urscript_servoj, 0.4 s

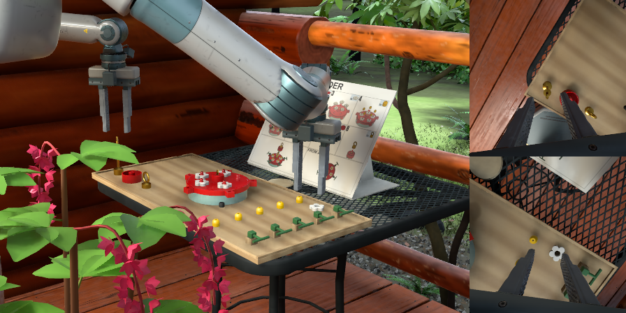R joints 31 44 -35 83 -128 90 19, 589 -437 794, 0 0 -100, 1 -100 0, 50. L joints 65 31 -86 100 -112 85 87, 571 131 876, 0 0 -100, 31 -95 0, 49. Torso joints 820. Camera -816 -1031 1292, 84 48 -27, 50 -87 0
servoj([0.5445, 0.7703, -0.6180, 1.4544, -2.2375, 1.5711, 0.3309]) # right
rq_move(156) # right
servoj([1.1392, 0.5468, -1.4954, 1.7504, -1.9626, 1.4824, 1.5230]) # left
rq_move(157) # left
set_torso([0.820])

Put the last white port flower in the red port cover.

servoj([0.5295, 0.7810, -0.6018, 1.4059, -2.2423, 1.5355, 0.3560]) # right
